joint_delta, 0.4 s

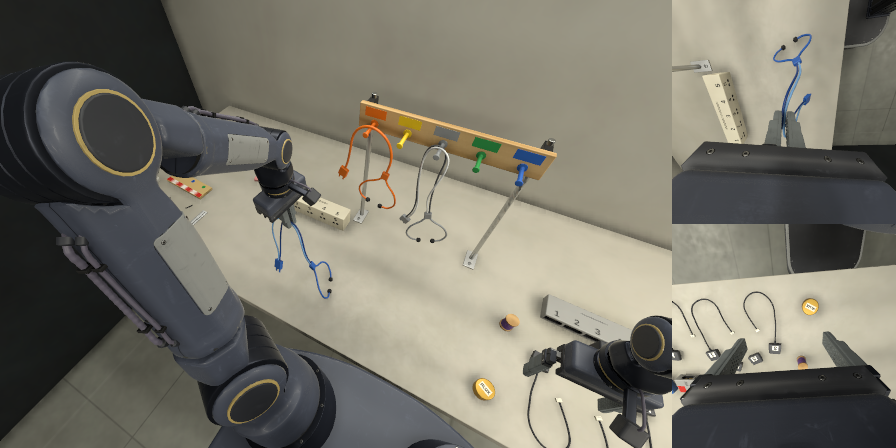R joints 8 5 -1 130 -28 45 11, 308 -280 186, 0 0 -100, 0 100 0, 110. L joints -25 9 -44 115 -15 49 69, 372 335 224, 8 0 -100, -98 19 -8, 6. Torso joints 563. Base. Camera 38 35 770, 54 29 -79, 46 -89 0

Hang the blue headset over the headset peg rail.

R500500500500500500500500 L369443566467442623716499 B500500500
